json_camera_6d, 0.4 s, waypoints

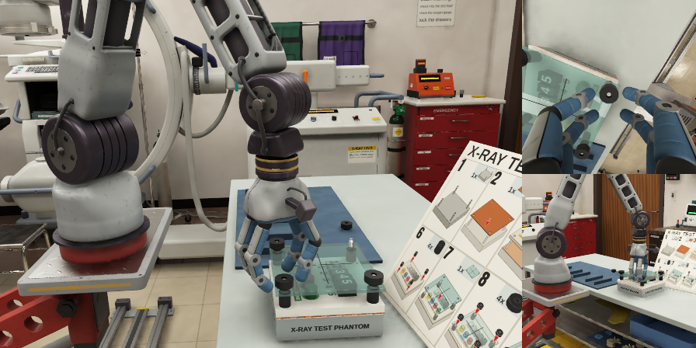R 26 146 628, 3 96 27, -89 14 -43, 39, tips 18 -27 147, 18 28 147, -18 24 146, -18 -24 147. Base. Camera 405, -3 -96 -26
{"arm": {"position": [0.026, 0.146, 0.628], "rotation": [0.449, 0.226, -0.865, -0.893, 0.141, -0.427], "gripper": 0.039, "thumb": [0.018, -0.027, 0.147], "index": [0.018, 0.028, 0.147], "middle": [-0.018, 0.024, 0.146], "ring": [-0.018, -0.024, 0.147]}, "base": [0.000, 0.000, 0.000]}

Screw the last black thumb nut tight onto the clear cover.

{"arm": {"position": [0.042, 0.104, 0.663], "rotation": [0.700, 0.171, -0.693, -0.714, 0.203, -0.670], "gripper": 0.037, "thumb": [0.018, -0.027, 0.147], "index": [0.018, 0.027, 0.147], "middle": [-0.018, 0.026, 0.147], "ring": [-0.018, -0.027, 0.147]}, "base": [0.000, 0.000, 0.000]}
